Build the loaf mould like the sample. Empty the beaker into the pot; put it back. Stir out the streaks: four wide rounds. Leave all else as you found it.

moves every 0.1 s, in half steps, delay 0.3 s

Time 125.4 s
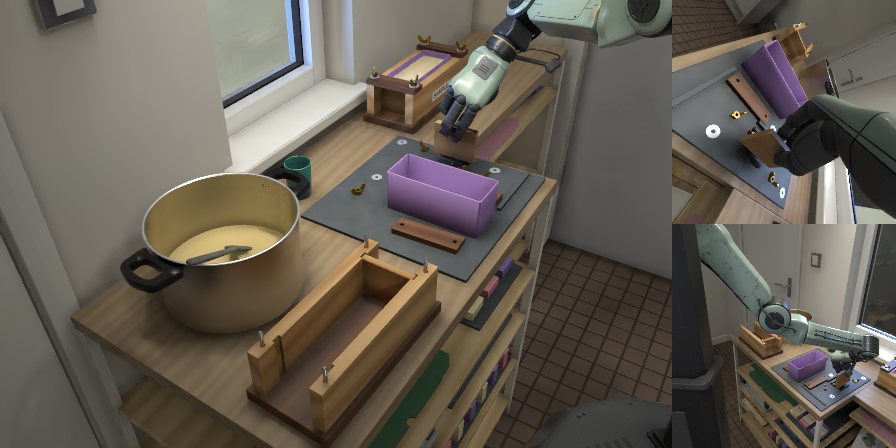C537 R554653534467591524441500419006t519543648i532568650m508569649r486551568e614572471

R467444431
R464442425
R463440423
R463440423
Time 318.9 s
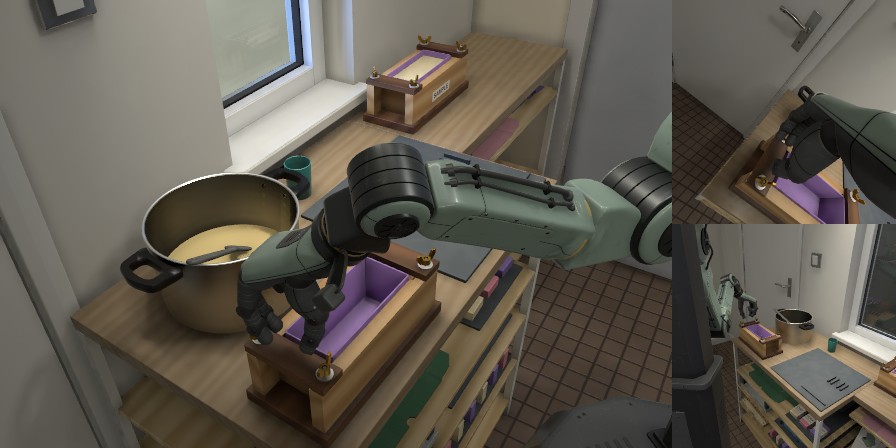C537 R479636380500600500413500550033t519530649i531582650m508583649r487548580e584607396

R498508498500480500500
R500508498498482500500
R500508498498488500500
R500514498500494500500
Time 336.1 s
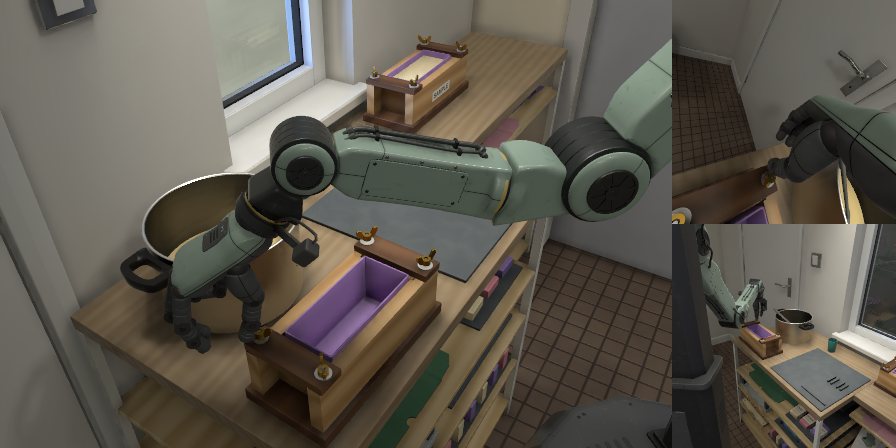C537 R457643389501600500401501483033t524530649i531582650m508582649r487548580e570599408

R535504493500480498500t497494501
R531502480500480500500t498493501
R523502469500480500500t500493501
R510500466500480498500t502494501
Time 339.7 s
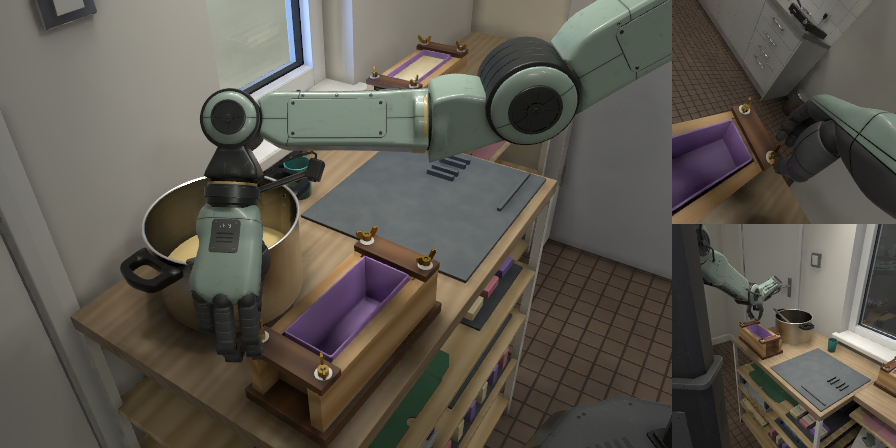C537 R467643388500600500489500401029t515534648i531582650m508582649r487548580e551579416

R505500493t507502500
R498500502t506505500
R494502509t506507500
R489502516t504507499
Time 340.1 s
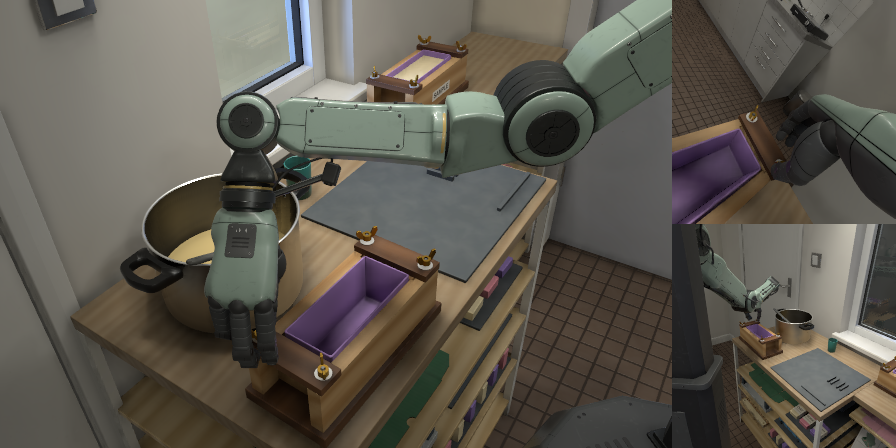C537 R471643385500600500489500401039t516524649i531582650m508582649r487548580e555585415

R488502521t503506499
R488500521t499503499
R489500516t497501500i500497500m500499501
R493500507t497503500i500494499m500496500
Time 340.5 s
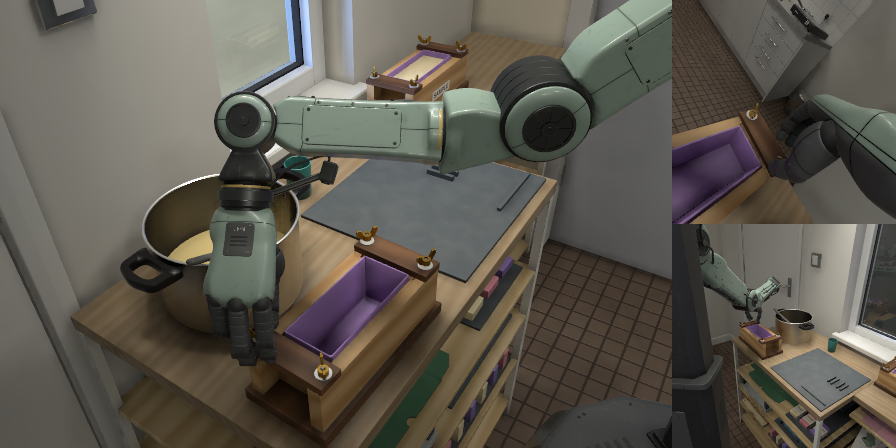C537 R470644387500600500489500401034t522529649i531582650m508582649r487548580e554583416

R498502502i500494499
Rt499504500i500494500m500495500
R500502500t500503500m500495500
R500502500t500503500i500496500
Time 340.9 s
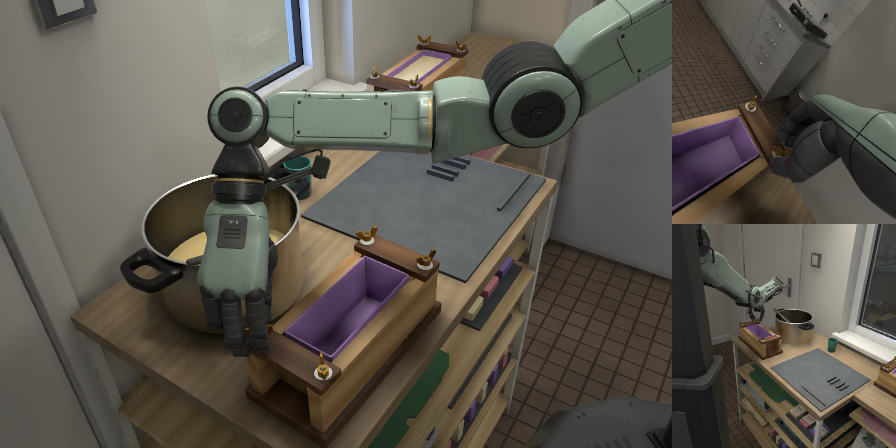C537 R468644390500600500489500401030t521532648i531581650m508582650r487548580e552580418

Rt500503500i500495500m500495500
Rt500504500i500495500m500495500
Rt500499500i500495500m500495500
Ri500494500m500495500
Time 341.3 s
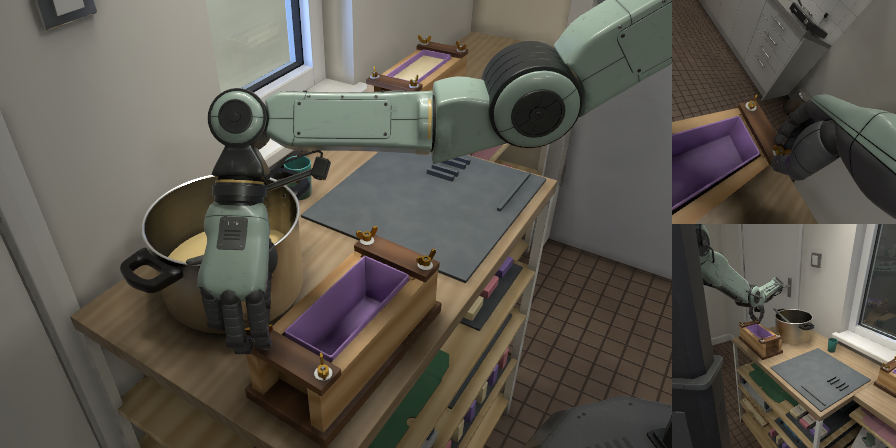C537 R468645391500600500489500401019t520536648i531574650m508575650r487548580e552580418

Ri500494500m500500499
Ri500494500m500501500
Rt500506499i499497499m500496499
Rt501517495i498493496m500491496r500501497
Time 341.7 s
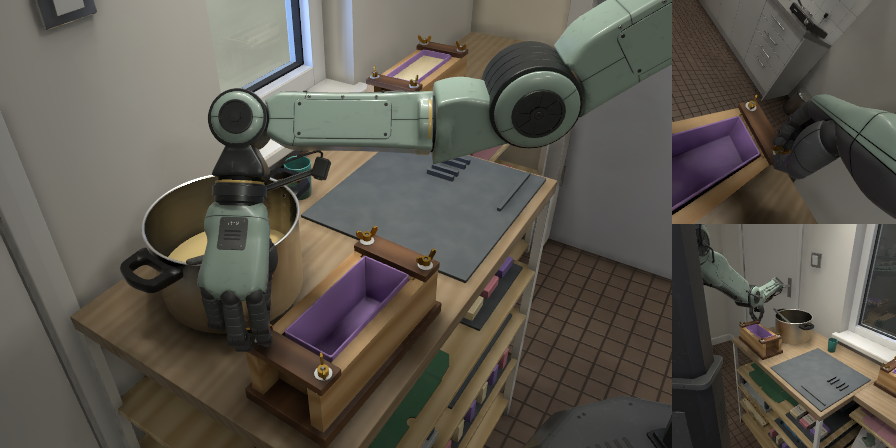C537 R468644390500600500489500401013t520537649i531568650m508570650r487548580e552580418

Rt503527491i497489494m499486494r500500496
R500500502500504500500t503525490i497488494m499487493
R498500502500522500500t503523491i497488495m499486494r500500497
R498500500500542500500r500500497
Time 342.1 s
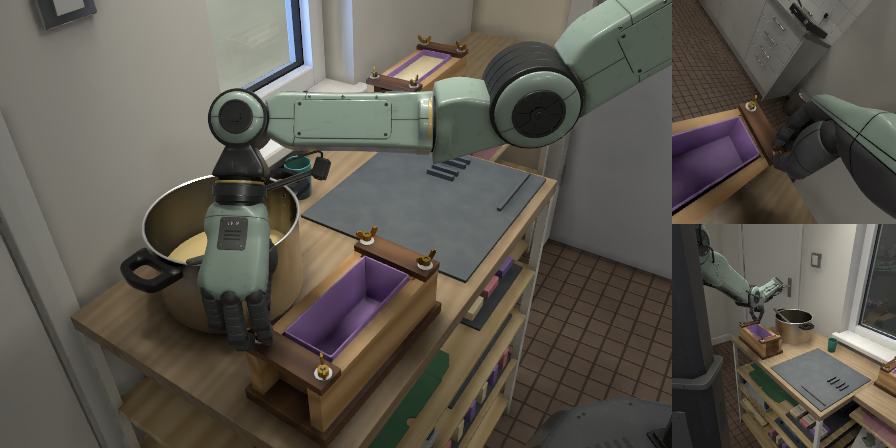C537 R468644390500600500489500401006t520541648i531564650m508569650r487548579e552580418

R498500500500552502500t502522492r500500497
R500502500500562500500m498484492r500501497
R498502500500568500500r500501497
R498502500502572500500
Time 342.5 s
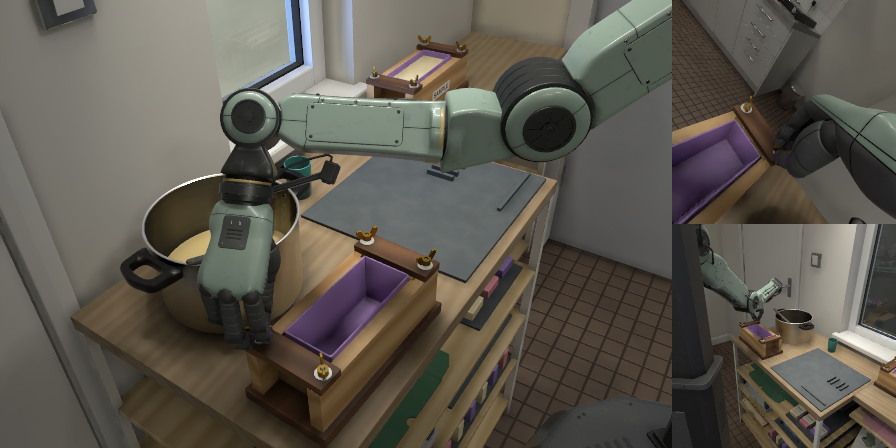C537 R468644390500600500473500404003t520544647i531563649m509569650r487549574e557587417

R498504500502572500500t505522491i498492496r500501497
R500504500500570502500
R500506500500568502500t504517494i498491497m498482491r500501498
R500506500500568500500t504515495i498491497m498484493r500502499
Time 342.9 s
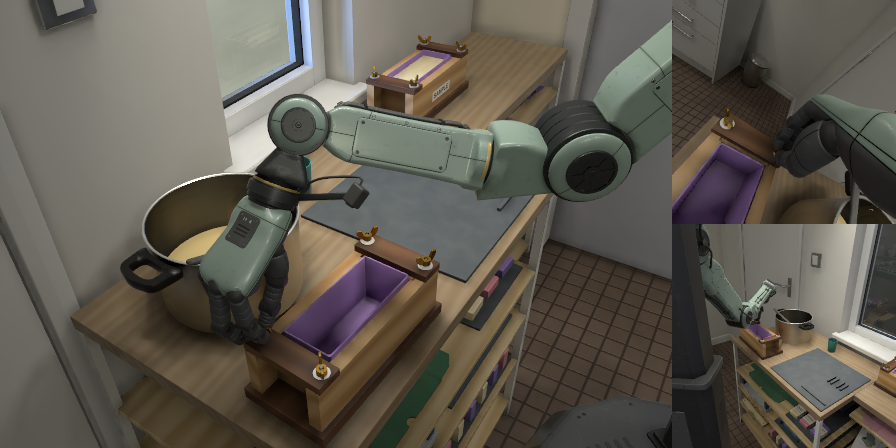C537 R468644391501600500431500428000t518545647i530561648m509569650r487549571e570599415

R502506500500566500500t504517494i498491497
R502508502502566500500t505519493i498491497m497482492
R502508502502566500500
R502508502502566500500t507519492m498480490r500500499
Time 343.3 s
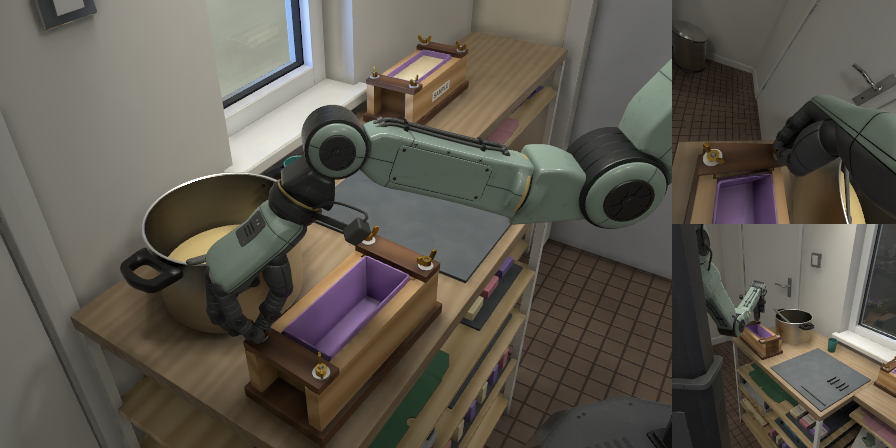C537 R468644390500600500406500466000t518551645i530559648m509569650r487550568e579605410

R504508501502568500500
R504508501502570500500
R504508501502572500500
R506508501502554500500
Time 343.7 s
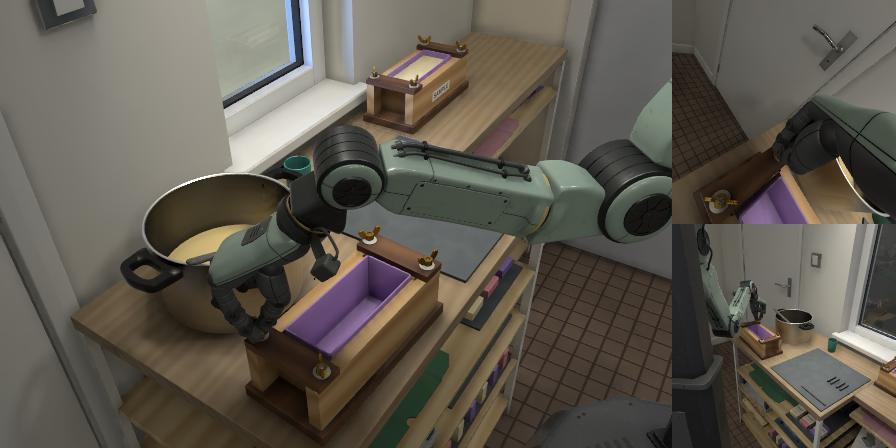C537 R467644390500600499402500520000t515551646i529556648m506569652r487552568e580606404

R506508499502526500500t509518493i499495498
Rt505509497i499498499m502490496
Rt501500500i500501500m500499500
Rt501499500m500501500
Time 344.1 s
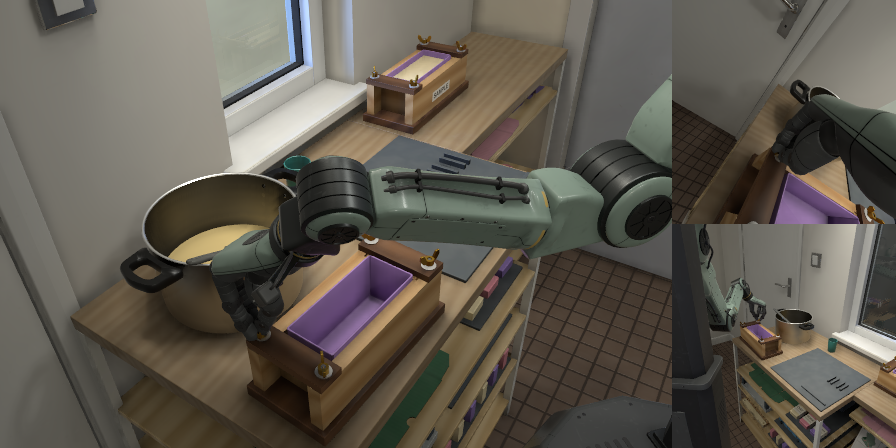C537 R467644391499600499422500563000t514551645i529555648m504569652r487552567e576602398

Ri500501500
Rt501498500i500502500m499500499
Rt502497500i500502500m499501499
Rt502492501i501507500m499504499r500499501
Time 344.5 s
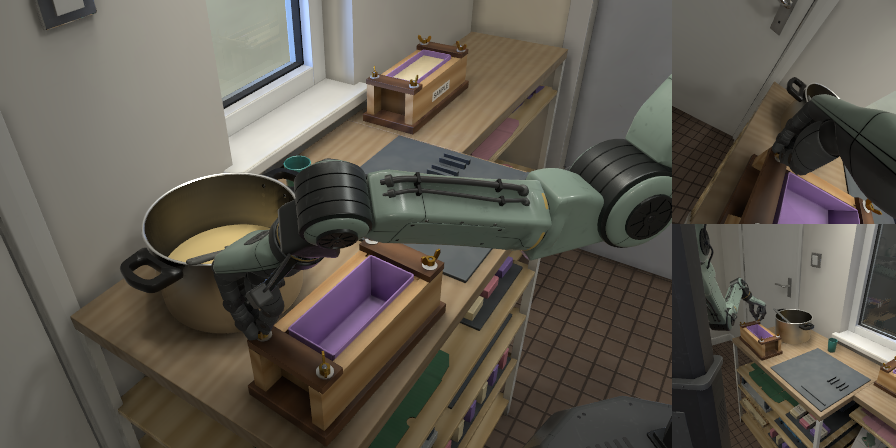C537 R468644391499600500424500565000t513551645i529556648m505571652r487552567e575602397

Rt505484503i503519503m501508498r500498506
Rt507476504i500513501m502511498r500496508
Rt508471505i500516502m503509499r500498509
Rt509475503i500510500m503503500r500499506
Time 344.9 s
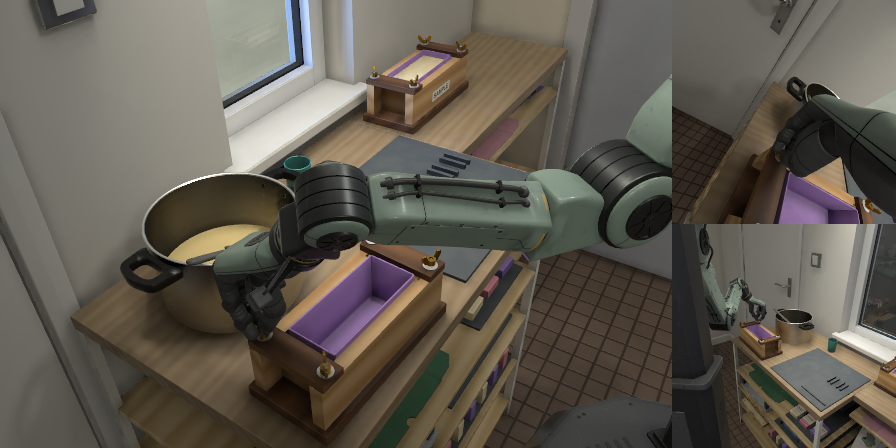C537 R468644391500600500424500565000t513550644i529558647m504574651r487552567e575602397

Rt501496501i501509501r500500504
Rt499506500
Rt497510500r500500502
Rt498509500
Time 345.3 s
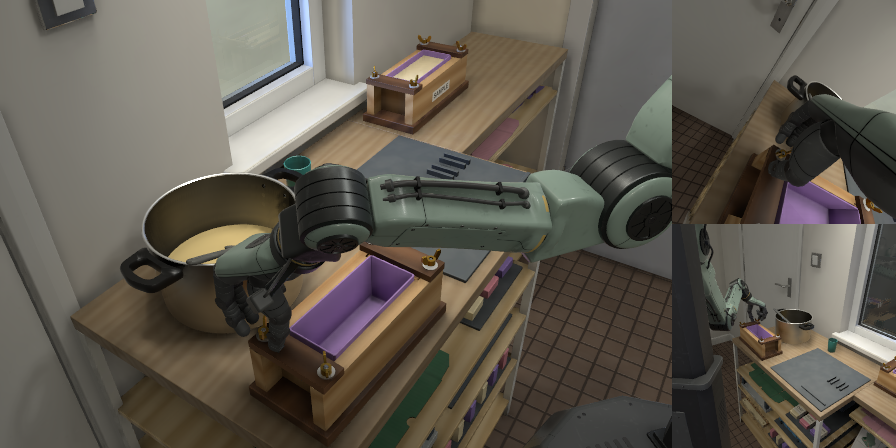C537 R468645390500600500424500565039t521522649i530578650m507584650r487548577e576602397

hold
R500500500t499504499
Rt499503499
Rt500500499
